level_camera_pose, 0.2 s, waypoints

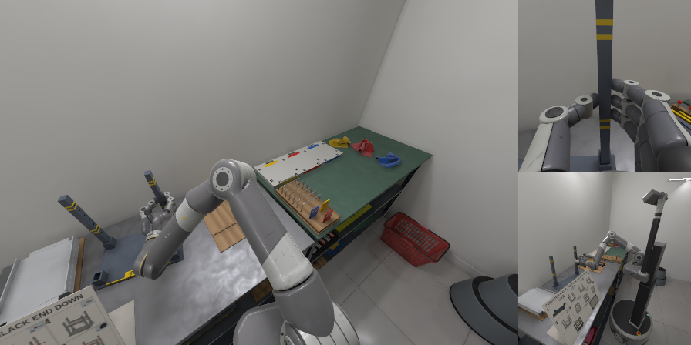R -430 588 517, -32 1 95, 95 6 32, 14, tips 0 -19 175, 30 16 178, 0 18 177, -30 20 177. Base. Camera 806, 0 64 77, 100 0 0
R392647379468501595595506532014t500500500i500500500m500500500r500500500 B500500500

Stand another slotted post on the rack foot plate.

R392651379468501595595506532000t500518493i500488496m500490496r500489496
